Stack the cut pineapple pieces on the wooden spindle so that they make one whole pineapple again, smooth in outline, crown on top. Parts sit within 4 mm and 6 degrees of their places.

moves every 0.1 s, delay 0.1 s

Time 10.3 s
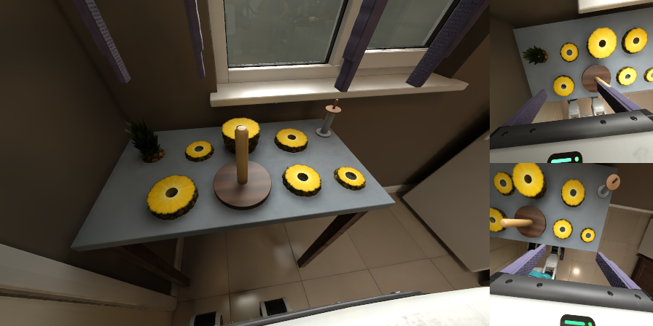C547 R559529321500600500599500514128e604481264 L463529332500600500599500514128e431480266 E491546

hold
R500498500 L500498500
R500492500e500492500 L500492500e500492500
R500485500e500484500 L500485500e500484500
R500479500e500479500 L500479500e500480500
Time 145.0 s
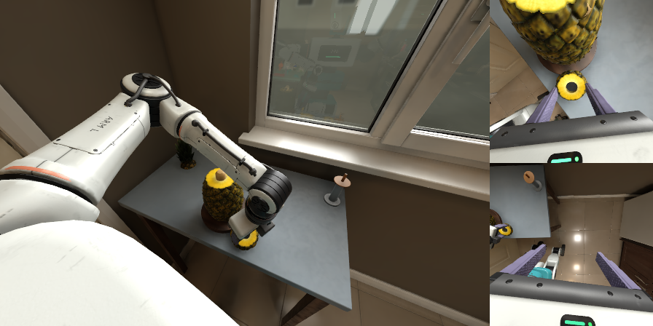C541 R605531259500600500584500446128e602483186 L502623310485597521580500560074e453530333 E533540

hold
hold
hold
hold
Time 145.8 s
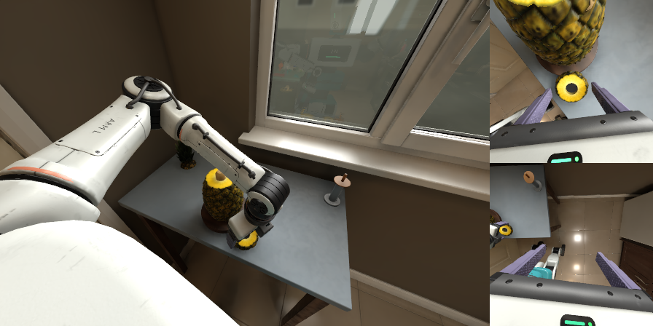C541 R605531259500600500584500446128e602483186 L501627311484597521580500560100e453533333 E533540

L498510502
hold
hold
hold
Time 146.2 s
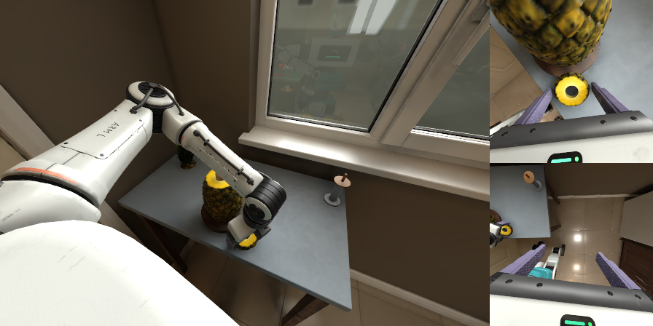C541 R605531259500600500584500446128e602483186 L501629312485596521580499560100e452534333 E533540

hold
hold
L501499500
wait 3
L500500500500500500497
hold
L500500500500500500496
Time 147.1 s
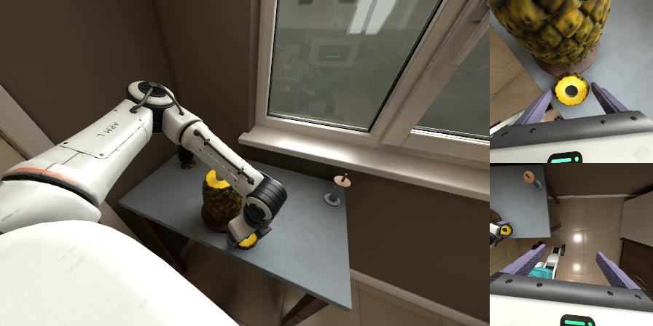C541 R605531259500600500584500446128e602483186 L501629312485596521580499560100e453534333 E533540

hold
L500500500500500500497
hold
L500500500500500500497
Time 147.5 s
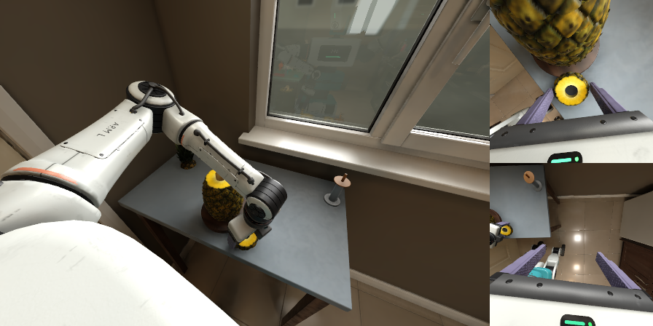C541 R605531259500600500584500446128e602483186 L501629312485596521580499560093e453534333 E533540

hold
L500500500500500500497
hold
L500500500500500500497
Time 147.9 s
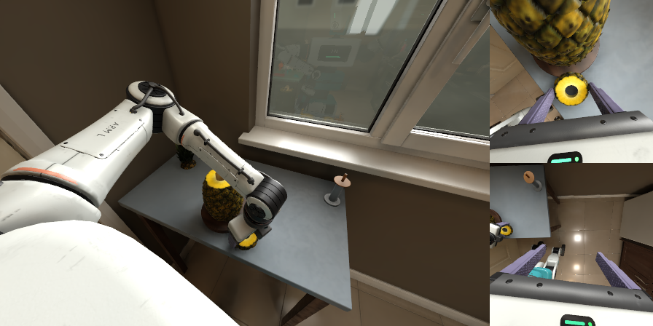C541 R605531259500600500584500446128e602483186 L501629312485596522580499560087e453534333 E533540

hold
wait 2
L503489497497500498500
L505478494495500496500
L505471494494500496500e483483499
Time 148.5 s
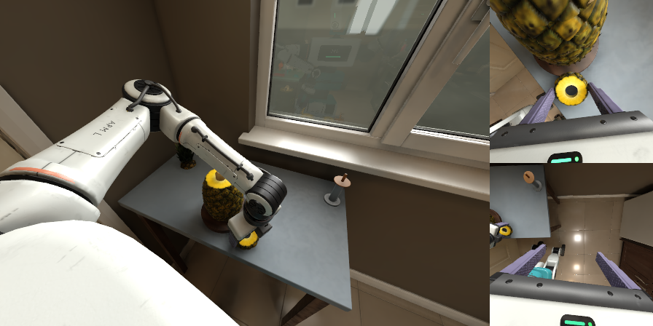C541 R605531259500600500584500446128e602483186 L502624310487598518580499560086e449532333 E533540

L503467495494500496497
L502459497494500495496
L501453499493500495508
L500450500493500495500
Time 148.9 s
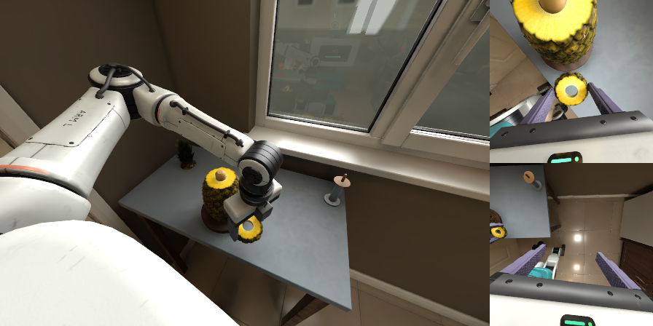C541 R605532259500600500584500446128e602483186 L503607309495600508580499560085e439524331 E533540

L499450501493500496500
L495451507495500497508e476484491
L489455515e477485490
L481465525499500500500
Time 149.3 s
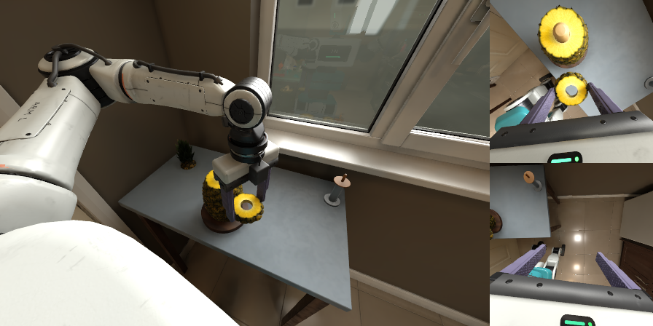C541 R605532259500600500584500446128e602483186 L501585312500600501580499560085e427518328 E533540

L475475533
L471487538
L470495539
L474499534
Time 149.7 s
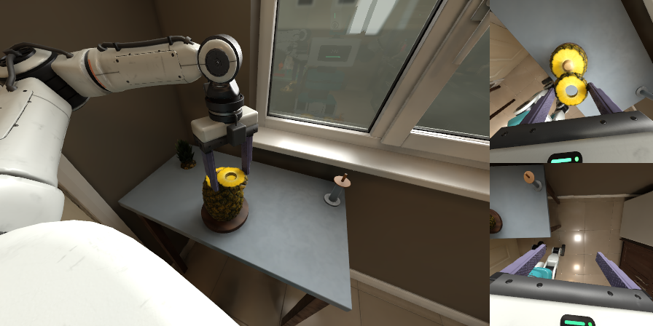C541 R605531259500600500584500446128e602483186 L489578328500600500580500560085e414521324 E533540

L480500526
L489500514
hold
hold
